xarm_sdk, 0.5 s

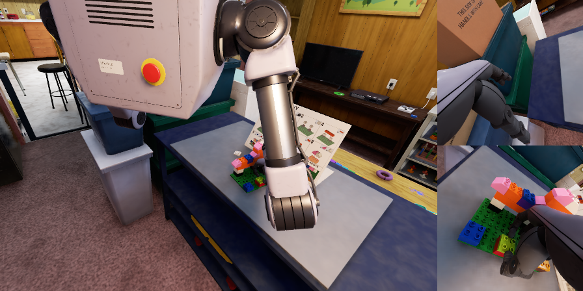R 289 -288 38, 0 0 -100, 80 60 0, 15, tips 15 25 108, 23 65 109, 5 44 64, -12 42 57, -28 39 52. L 470 274 352, 0 0 -100, -100 0 0, 96, tips 15 12 123, 26 -105 124, 5 -106 125, -16 -106 122, -40 -102 103. Base. Camera -438 -264 642, 82 20 -53, 27 -96 5
right.set_servo_cartesian([289.2, -288.0, 38.4, -180.0, 0.3, 126.8])
right.set_gripper_position(132)
right.move_thumb(15.0, 24.8, 108.1)
right.move_index(22.6, 65.3, 109.1)
right.move_middle(5.0, 44.0, 63.7)
right.move_ring(-11.7, 41.9, 56.9)
right.move_little(-27.5, 39.1, 52.1)
left.set_servo_cartesian([469.9, 274.2, 351.8, -180.0, 0.0, -90.0])
left.set_gripper_position(850)
left.move_thumb(15.0, 12.0, 123.1)
left.move_index(25.9, -105.4, 124.4)
left.move_middle(5.0, -106.2, 125.3)
left.move_ring(-16.1, -106.3, 121.7)
left.move_little(-39.7, -102.0, 103.2)
base.move(0.0, 0.0, 0.0)

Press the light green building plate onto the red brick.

right.set_servo_cartesian([289.0, -288.1, 38.6, -180.0, 0.3, 126.8])
right.set_gripper_position(154)
right.move_thumb(15.0, 22.6, 108.1)
right.move_index(22.6, 66.3, 109.1)
right.move_middle(5.0, 44.2, 64.1)
right.move_ring(-11.7, 41.5, 57.4)
right.move_little(-27.6, 39.1, 52.3)
left.set_servo_cartesian([469.8, 274.9, 352.3, -180.0, 0.0, -90.0])
base.move(0.1, 0.1, 0.0)
